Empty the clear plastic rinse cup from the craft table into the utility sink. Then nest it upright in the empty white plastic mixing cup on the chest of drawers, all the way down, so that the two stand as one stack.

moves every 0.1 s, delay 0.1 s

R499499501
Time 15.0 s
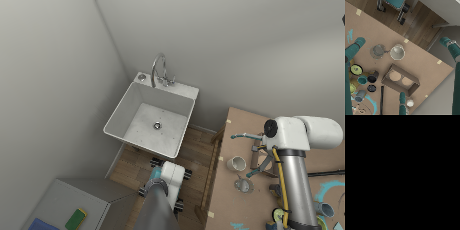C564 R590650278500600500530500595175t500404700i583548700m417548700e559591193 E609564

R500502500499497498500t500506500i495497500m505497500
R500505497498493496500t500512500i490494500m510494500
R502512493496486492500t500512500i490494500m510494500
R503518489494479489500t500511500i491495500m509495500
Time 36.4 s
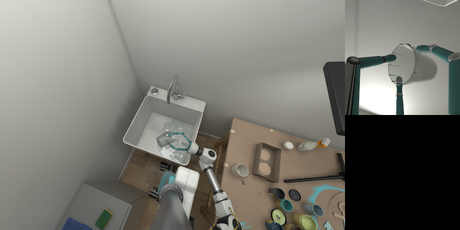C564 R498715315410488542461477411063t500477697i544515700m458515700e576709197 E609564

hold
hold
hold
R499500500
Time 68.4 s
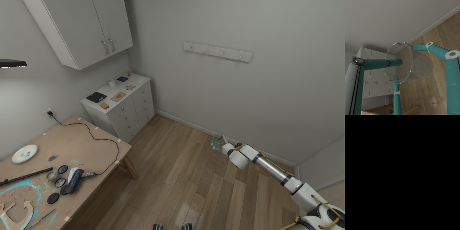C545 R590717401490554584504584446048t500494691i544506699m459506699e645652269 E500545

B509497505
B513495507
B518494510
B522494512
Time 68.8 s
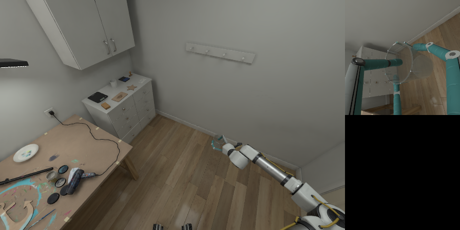C545 R590717401490554584504584446048t500494691i544506699m459506699e645652269 E500545

B525493514
B529492516
B533490518
B536489520
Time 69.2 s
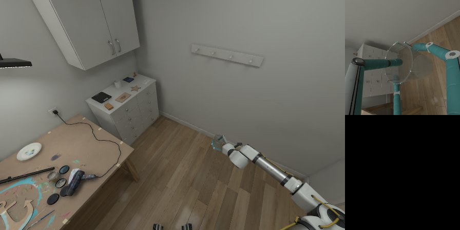C545 R590717401490554584504584446048t500494691i544506699m459506699e645652266 E500545

B539489522
B543488524
B547487526
B550486528
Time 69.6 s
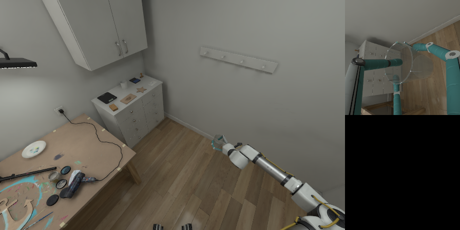C545 R590717401490554584504584446048t500494691i544506699m459506699e644652265 E500545

B552486529
B555485530
B558484532
B560483533
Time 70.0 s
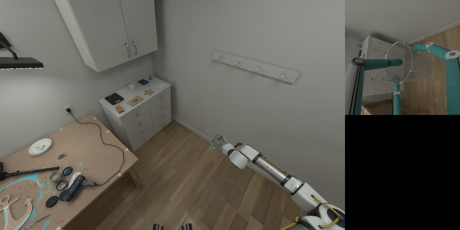C545 R590717401490554584504584446048t500494691i544506699m459506699e644652264 E500545

B562483534
B564483536
B566482537
B567482537
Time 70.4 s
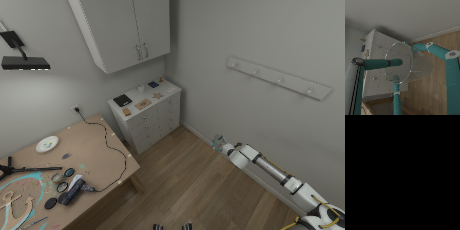C545 R590717400490554584504584446048t500494691i544506699m459506699e644652269 E500545

B569482538
B570481539
B571481539
B571481539
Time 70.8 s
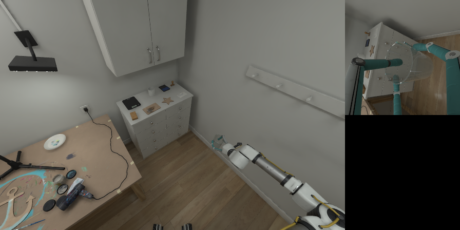C545 R589717400490554584504584446048t500494691i544506699m459506699e644652269 E500545

B572481540
B572480540
B572480540
B572481540
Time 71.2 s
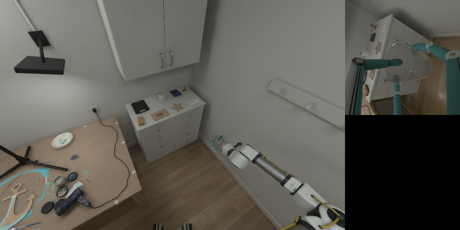C545 R589717400490554584504584446048t500494691i544506699m459506699e643652262 E500545

B571481540
B570481539
B570481538
B569482538
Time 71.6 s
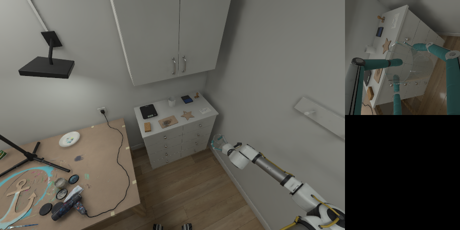C545 R589717400490554584504584446048t500494691i544506699m459506699e644652269 E500545

B567482537
B565482536
B563483535
B561484535
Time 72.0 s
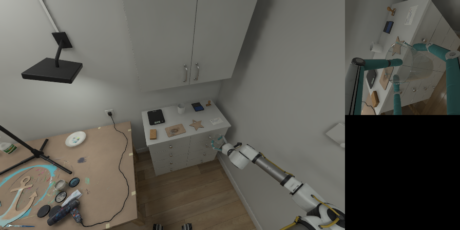C545 R589717400490554584504584446048t500494691i544506699m459506699e644652268 E500545

B560484533
B557484532
B554485530
B551485529
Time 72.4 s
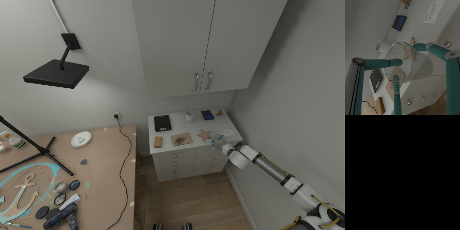C545 R589717400490554584504584446048t500494691i544506699m459506699e644652268 E500545

B549486527
B546487525
B542488523
B538489522
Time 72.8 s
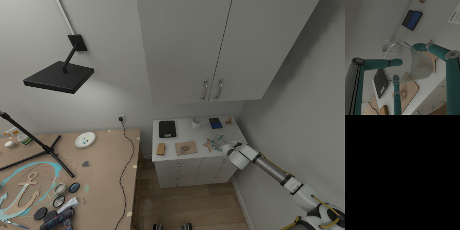C545 R589717400490554584504584446048t500494691i544506699m459506699e644652268 E500545

B535490520
B532491518
B528492515
B524493513
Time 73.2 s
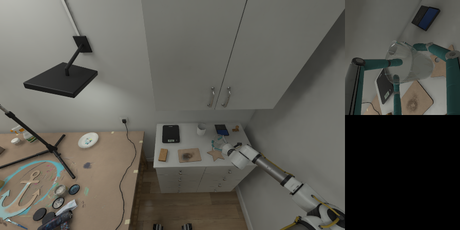C545 R589717400490554584504584446048t500494691i544506699m459506699e644652266 E500545

B520494511
B517495509
B513496507
B508498505
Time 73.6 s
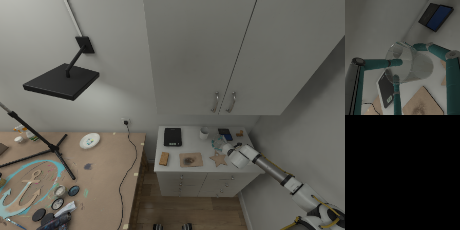C545 R590717400490554584504584446048t500494691i544506699m459506699e644652268 E500545

B504499503
hold
hold
hold
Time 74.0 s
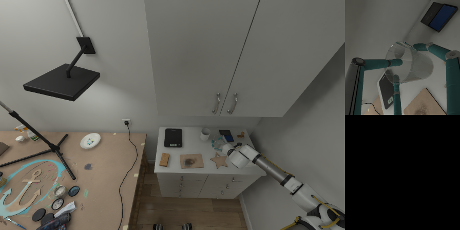C545 R590717400490554584504584446048t500494691i544506699m459506699e645652269 E500545

hold
hold
hold
hold
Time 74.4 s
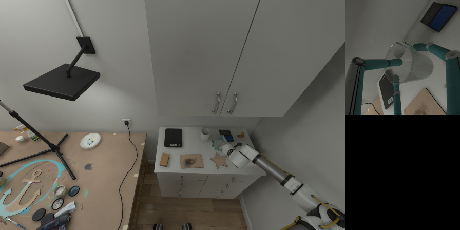C545 R590717400490554584504584446048t500494691i544506699m459506699e645652269 E500545

hold
hold
hold
hold
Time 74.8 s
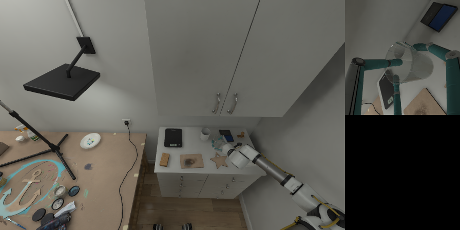C545 R590717400490554584504584446048t500494691i544506699m459506699e645652269 E500545

hold
hold
hold
hold
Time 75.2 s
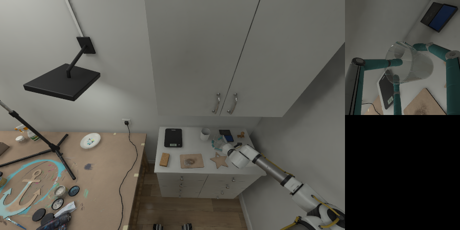C545 R590717400490554584504584446048t500494691i544506699m459506699e645652269 E500545

hold
hold
hold
hold
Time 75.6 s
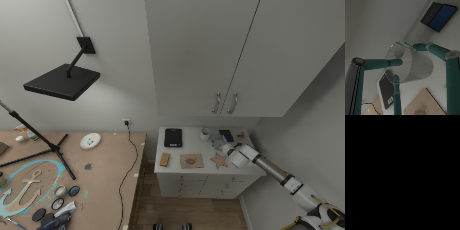C545 R590717400490554584504584446048t500494691i544506699m459506699e645652269 E500545

hold
hold
hold
hold
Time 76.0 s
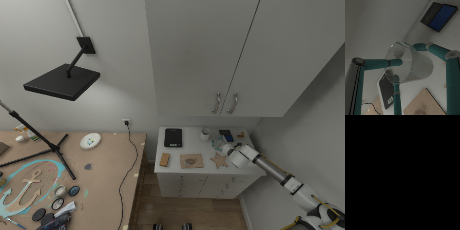C545 R590717400490554584504584446048t500494691i544506699m459506699e645652269 E500545

hold
hold
hold
hold
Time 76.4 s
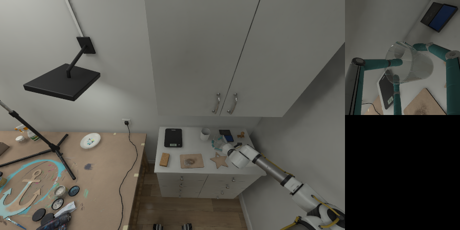C545 R590717400490554584504584446048t500494691i544506699m459506699e645652269 E500545

hold
hold
hold
hold
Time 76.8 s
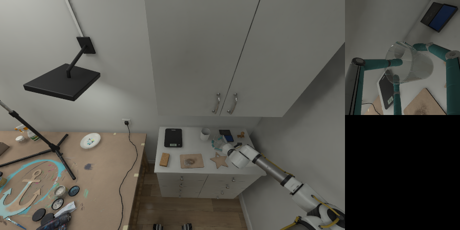C545 R590717400490554584504584446048t500494691i544506699m459506699e645652269 E500545

hold
hold
hold
hold
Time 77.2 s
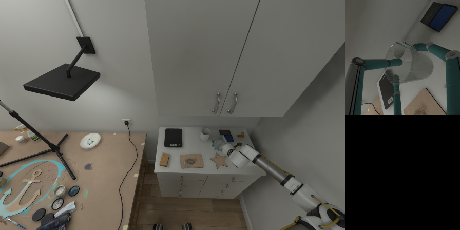C545 R590717400490554584504584446048t500494691i544506699m459506699e645652269 E500545

hold
hold
R497498507500499501500t500496502i457494490m541494490
R495499516499498501500t500492504i462497493m537497493
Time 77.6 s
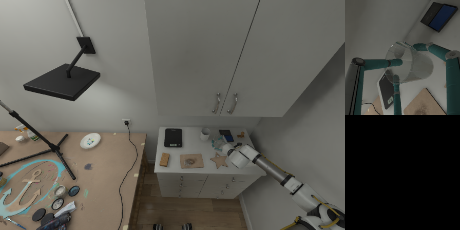C545 R590717402489554584504584446050t500491693i544507699m458506699e645652269 E500545

R493500530498496502500t500491503i465499494m533499494
R491501540498495503500t500492502i468500495m531500495
R489500547498494504500i470500496m530500496e483489540
R489499549498493504500t500496501i471500496m529500496e481495542
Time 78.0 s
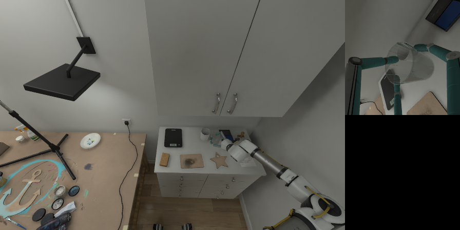C545 R587718412484556581504583444058t500482695i543510699m458509699e640650279 E500545

R489498550498493504500t500497501i472499496m528499496e481506540
R490498551499494504500t500497501i473499496m527499496
R490499550499494504500
R489499549499494504500m526499496
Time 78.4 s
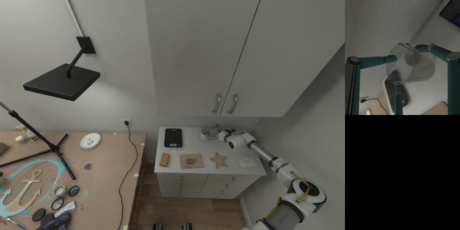C545 R582718431474558577505581441061t500479696i544513700m458511700e633652293 E500545

R490499544499494504500i473498496
R490499538499495503500
R492499529500496503500t500499500i474497496
R493498520500497502500
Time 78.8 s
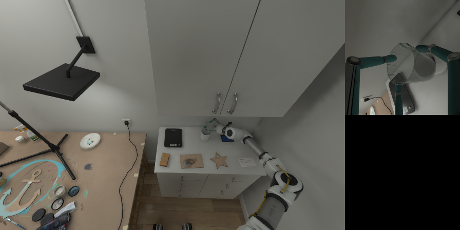C545 R580719442468558575506580440061t500478696i544513700m457512700e626661303 E500545

R495499511
R497498504
Rm526498496
hold
